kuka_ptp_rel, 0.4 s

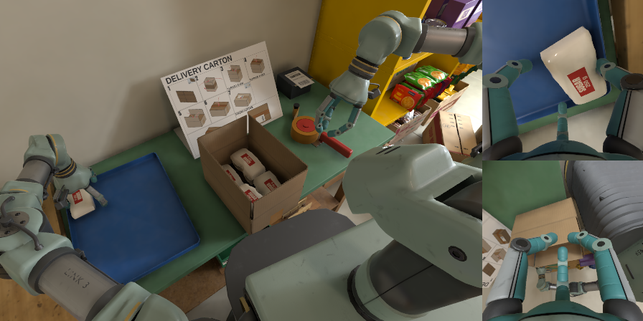R joints 138 57 -124 113 -70 87 53, 390 -221 258, -9 41 -91, -82 49 30, 20, tips 0 -18 146, 16 9 147, -15 9 147. L joints 93 45 -109 53 -106 87 83, 617 462 30, 8 5 -100, -19 98 3, 105, tips 0 63 146, 52 -30 146, -52 -30 147. Torso joints 273. Base. Camera 24 168 733, 58 -23 -78, -39 -92 -2

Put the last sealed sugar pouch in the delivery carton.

L: PTP_REL {A1 -0.17, A2 -0.27, A3 0.06, A4 0.65, A5 -0.18, A6 -0.25, A7 1.06}
L: GRIP(103.4)
L: SET_thumb({thumb_x 0.0, thumb_y -1.0, thumb_z 0.7})
